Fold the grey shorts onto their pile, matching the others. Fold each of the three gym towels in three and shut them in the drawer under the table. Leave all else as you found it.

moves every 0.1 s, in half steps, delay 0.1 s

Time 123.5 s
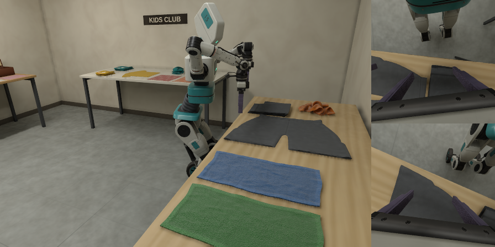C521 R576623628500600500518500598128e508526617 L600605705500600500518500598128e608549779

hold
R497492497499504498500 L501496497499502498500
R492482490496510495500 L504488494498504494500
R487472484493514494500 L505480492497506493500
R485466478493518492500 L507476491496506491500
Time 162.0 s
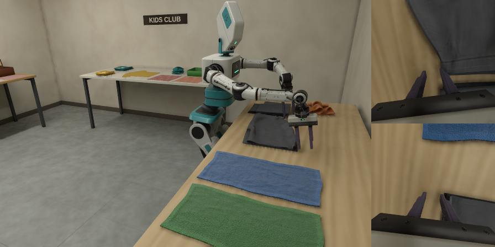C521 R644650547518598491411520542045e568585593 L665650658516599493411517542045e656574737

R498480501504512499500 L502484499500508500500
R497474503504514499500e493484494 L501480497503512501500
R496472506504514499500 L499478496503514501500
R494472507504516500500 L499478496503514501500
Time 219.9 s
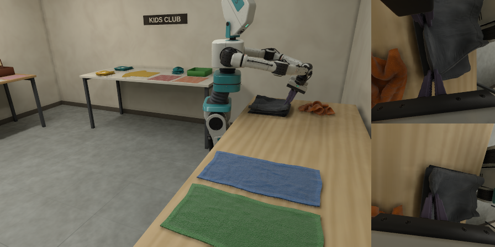C521 R673641696465592516417461540007e635565643 L689641730465592516416462539008e658561767

R509510496501500504500 L507508497501500504500
L506504498501500502500
hold
hold
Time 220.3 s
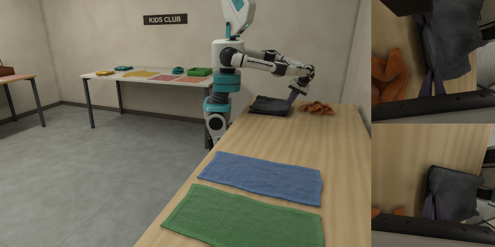C521 R674642696463591517417459539007e636566646 L690642729463591517417460539008e657562762

L500500500
hold
R501500497500500500525 L500500500500500500524
L500500500501500502500
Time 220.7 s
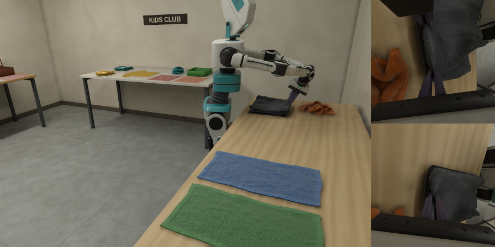C521 R674642696463591517417460539007e636566646 L690643729464592517417460539008e657562762

R502502499502498499500
R502502499
hold
hold
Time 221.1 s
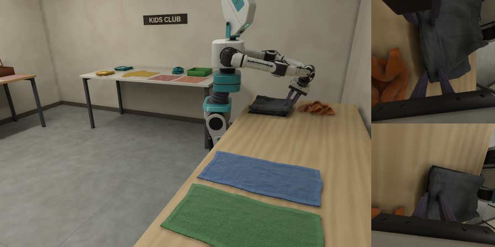C521 R674643695463591518417459538032e635566646 L690643729463591518417459539032e657563761

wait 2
R500500500499500498500 L502500499499502498500
R504498499496500495500 L504500499495502493500
R505498496495500491500 L506498498494500490500
R507498497495500487500e500480478 L507498497493498488500
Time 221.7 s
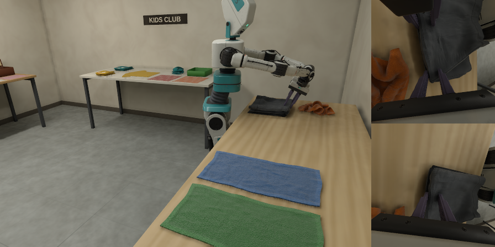C521 R674643695465592516416461539032e635566645 L690643729465592517417461540032e657562764

R509498496493500483500e499478475 L509498496494500485500
R511496496493500481500e496484474 L511496496493500481500
R510498494491500482500 L510496494491500482500
R512496493492500484500 L513498495492500484500
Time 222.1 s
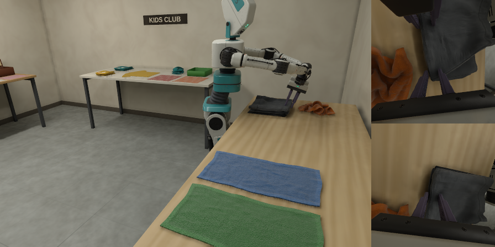C521 R677642694478597511412475541032e635561639 L692642728478597511412475542032e659558776

R512498493493500483500 L512498493492500484500
R515498494494500485500 L514498492492500486500
R517496493495500487500 L514496492493500488500
R519496493496500489500 L519498493494500490500
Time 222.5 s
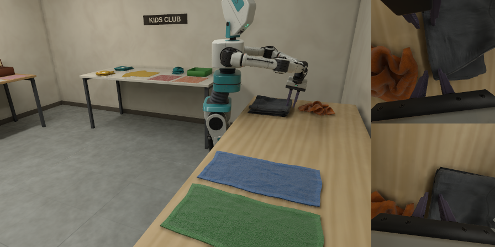C521 R679642693488599506410487542032e635560637 L695641727488599506411487543032e659557781

R520498490495500491500 L520498490496500489500
R520498490495500491500 L521498492496500491500
R518498491496500491500 L519498493496500491500
R516498492497500493500 L517496493495500493500
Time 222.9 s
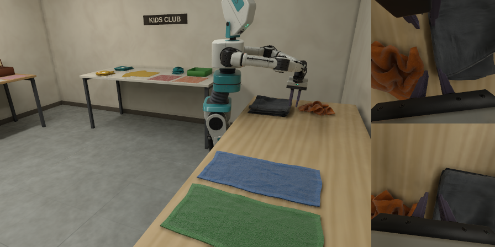C521 R683641691496600502409495542032e635558637 L699641725496600502410495543032e659556783

R512496493498500494500 L512494493498500494500
R509492496498500494500 L509492495498500494500
R507488497 L505488496
R504484499499500496500 L506484498499500496500
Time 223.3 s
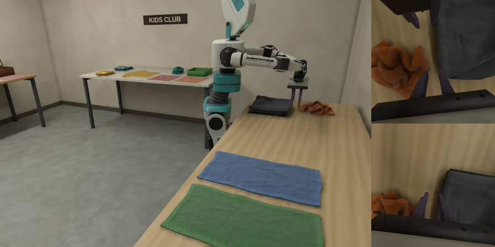C521 R686640689501600500409501542032e635557636 L702639724501600500410501543032e659555784

R504480499 L506482498
R504478499499500498500 L504480499499500498500
R502480499 L502480499
R500488500 L500488500
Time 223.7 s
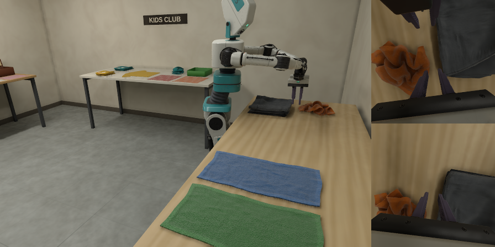C521 R687636689503600499409503542032e635555635 L703636723503600499410503543032e659553784

hold
hold
R493494503498502501480 L492494501500498500480
R483486507499502503500e499484496 L481486501501498502500
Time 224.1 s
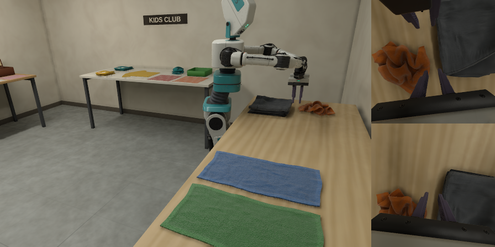C521 R687634689503600499409503542032e635554635 L703634723503600499410503543032e659552785

R475480508 L475480503
R472480505501500504500 L471480503501500504500e499480513
R465480505502500506500 L467478504502500506500
R462478506502500506500 L464478506502500506500
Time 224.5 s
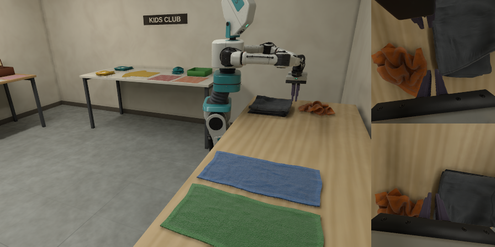C521 R681630690501600499410501543012e634551632 L697630724501600500409501542012e659548788

R458480508502500506500 L456480508502500506500
R454482507502500506500 L452482508503500507500
R448488510503500507500 L448488510503500507500
R444494511503500507500 L443494509503500507500
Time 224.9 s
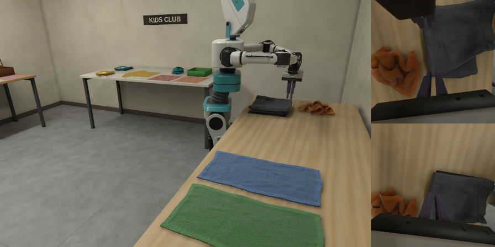C521 R672626692497600501410497543012e632549628 L687626726497600502409496542012e658546792

R438500511503500507500 L438498511503500507500
R433500511504500509500e493498483 L434500513504500509500
R432500512504500509500 L432500513504500509500
R430500514504500509500 L430502512504500509500
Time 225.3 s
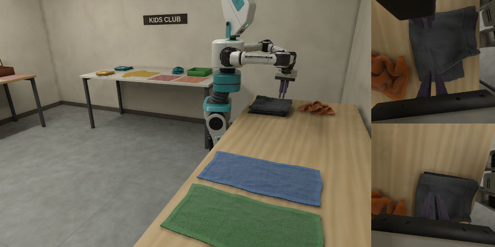C521 R660625694492600503410492543012e631549626 L675625728492600504410491542012e657546796

R427502516504500509500 L428502513504500509500
R424502514504500509500 L426502514504500509500e496496512
R426502514504500509500 L426502514504500509500e496496512
R428502513503500507500 L428500513503500507500e497500508
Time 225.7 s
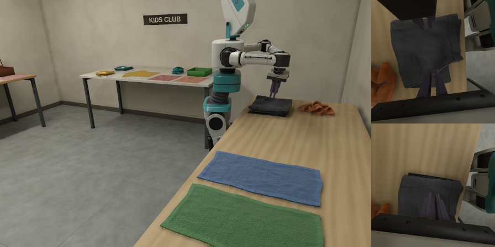C521 R642626698486599506411484542012e629551622 L658626731485599507411484542012e656545800

R430502512503500507500 L428502513503500507500e497500508
R432502513503500507500 L432502512503500507500
R436502512503500507500 L436502512503500507500
R442502512503500507500e499504498 L442504512503500507500
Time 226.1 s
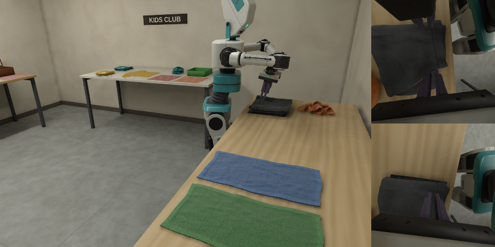C521 R628626701481598508412480542012e629552621 L644626734481598508411480541012e655545802

R448502510503500507500e499504498 L448504510503500507500
R456502508e501508502 L456502508502500506500
R474502504501500504500e500504500 L474500504
L492500501501500502500
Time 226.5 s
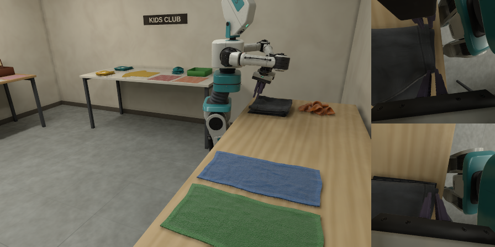C521 R617627703477597510413475542012e629554621 L633627736477597510412475541012e655546803

hold
hold
R502508499501500497500 L502506499
R504514499 L504514499501500497500
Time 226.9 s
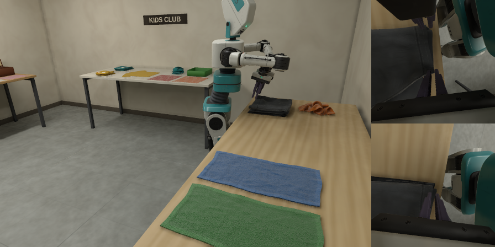C521 R616627703477597511413474542012e629554621 L632627736476597511413474541012e655547802

R506518498499498498500 L506518498
R506520498499498498500 L506520498499502496500
R504522499499500496500 L504522499
R504522499 L502524499499500496500
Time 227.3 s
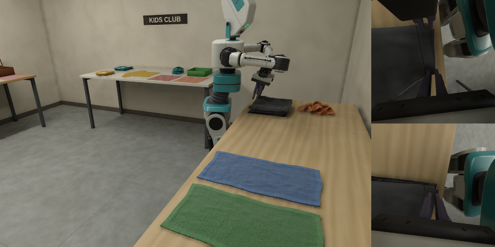C521 R617631702478597510412476541012e629556621 L633631736478597511412476542012e656549801

R502524499499500498500 L502524499
R500524500499500498500 L502524499
R500524500 L502524499497500499500
R500524500499500498500 L500524500
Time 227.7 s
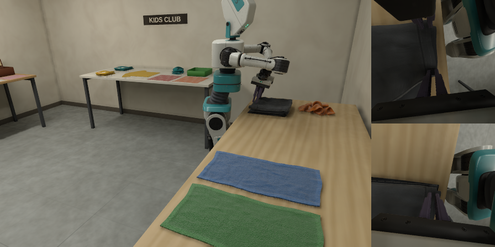C521 R617636702480597509412478541012e629559622 L633636736480597510412477542012e656551801

R500522500 L498522501499500498500
R500520500 L498520501
R500520500499500498500 L500520500
R498518501 L500518500
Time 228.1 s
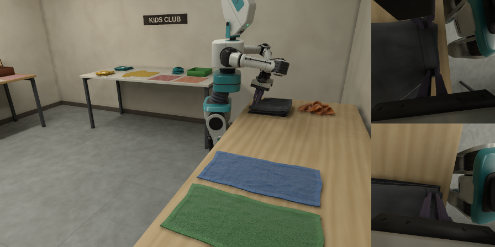C521 R617641702481598509412479541012e629561622 L633641736481598509412478542012e656554801

R498516501 L498516501499500498500
R498512501 L498514501
R498506501
R500502500
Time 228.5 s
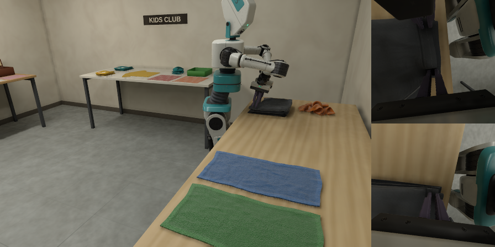C521 R617644702481598509411479541012e629563623 L632644736481598509412479542012e655555801

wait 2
R500502500 L500502500
R500506500 L500506500
R500508500 L500510500
R500506500 L500510500
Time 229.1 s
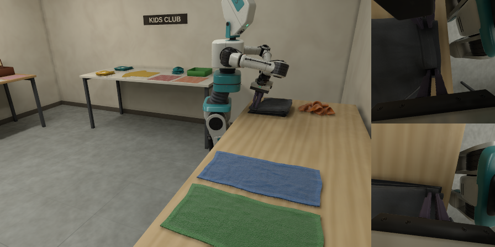C521 R617645702481598509411479541012e628563623 L633645736481598509412479542012e655556801

R500504500 L500508500
R500504500 L500508500
R498506501
L500504500
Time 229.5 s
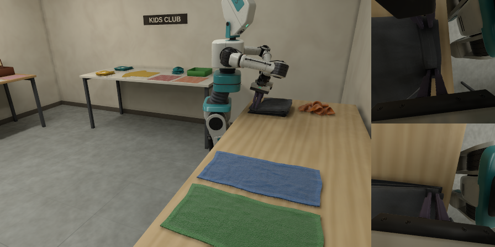C521 R617646702481598509411479541012e628564623 L633646736481598509412479542012e655557800

R500504500 L500504500
R500506500 L500506500
R499506498 L500506500
L498506501
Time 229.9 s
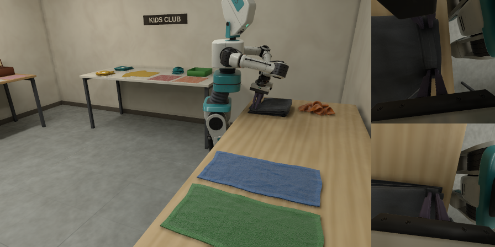C521 R617647703481598509411479541012e628564623 L633647736481598509412479542012e655557800

R500504500
R500506500 L500506500
R500506500
R502506499 L500506500
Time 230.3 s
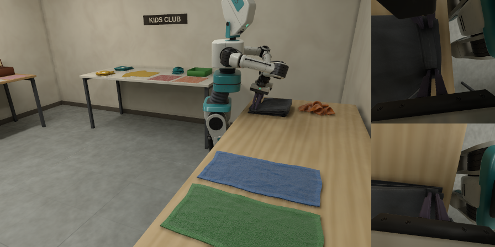C521 R617647703481598509411479541012e628565623 L633648736481598509412479542012e655557800

hold
R500504500
hold
hold
hold
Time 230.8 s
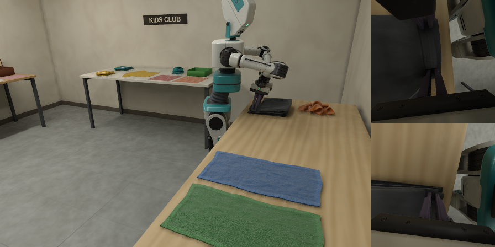C521 R617648703481598509411479541012e628565623 L633648736481598509412479542012e655558800

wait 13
L500504500
R500506500 L500506500
R500508500 L500508500
L500508500
R499506498 L501508502
R499508498
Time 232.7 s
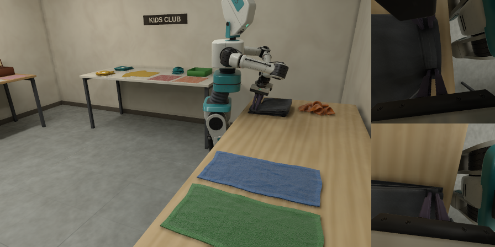C521 R617648703481598509411479541012e628565623 L633649736481598509412479542012e655558800

L500508500
R500506500 L500508500
R499508498 L501508502
R499508498 L499510503
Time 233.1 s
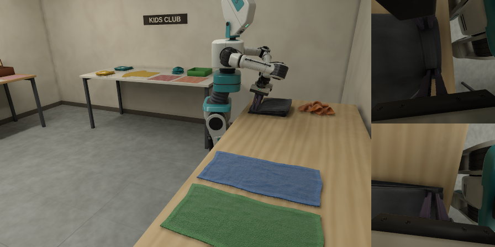C521 R617649703482598509411479541012e628566623 L633649736481598509412479542012e655558800

R499508498
R499510498
L501510502
hold
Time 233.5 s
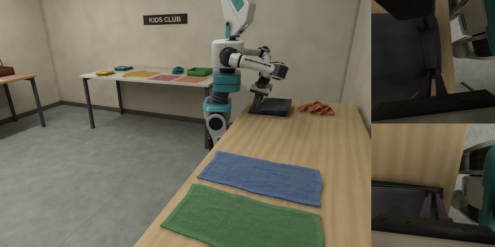C521 R617650703482598509411479541012e628566623 L633649736482598509412480542012e655558800

R499508498 L498510501
hold
L499510503
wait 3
R499496496 L500496504
R498480494499500503500 L500482504501498502500
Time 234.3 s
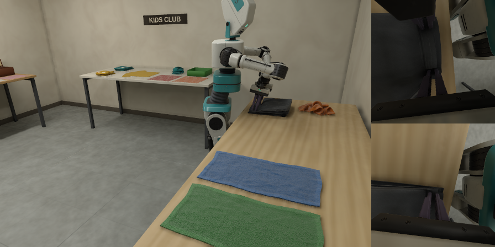C521 R617649703482598509411479541012e628566623 L633649736482598509412480542012e655558800

R499470496 L501470502
R501462497 L503460501
R502456499 L502456499
R504454499 L504456499
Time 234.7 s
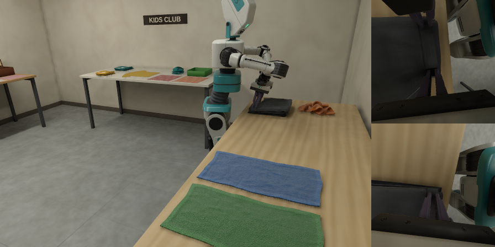C521 R617642702481598509411479541012e628562622 L633642736481598509411479541012e655554802

R506454498 L504456499
R506456498 L507456497
R512460498499500498500 L512458498499500498500
R518462497499500496500 L518460495499500496500
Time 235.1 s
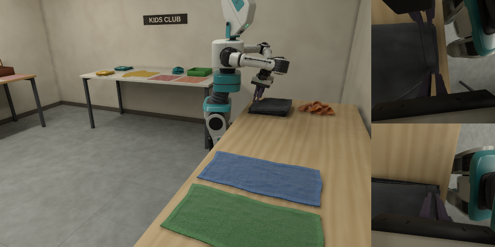C521 R618634701481598509411479541012e628558621 L634634736481598509411479541012e655550803

R522464496496500495500 L522464496499500496500
R525468497496502495500 L525468497498500494500
R523474498498500494500 L523474498498500494500
R520478496498500494500 L520480496498500494500
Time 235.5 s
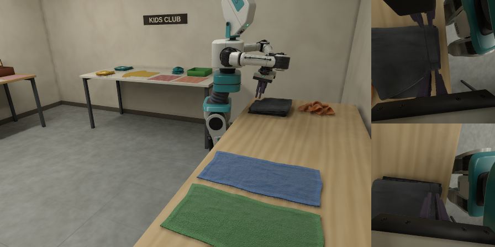C521 R622626701484599507411483542012e629552621 L638626735484599507411483542012e655546804

R512488498 L512488498
hold
hold
L500502500
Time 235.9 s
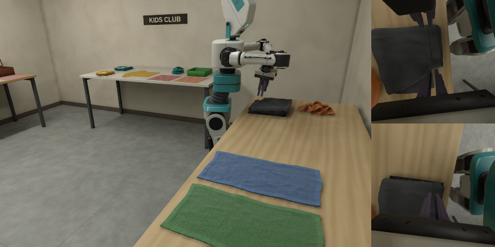C521 R625623700487599506411485543012e629550621 L641623735487599506410485542012e654544804

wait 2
R513498495499500498540e501488497 L514498499499500498540e499490498
R528496489499500496540 L531496497499500496540
R540494487498500494540 L543494496498500494540
R545494484498500494540 L552492497498500494540
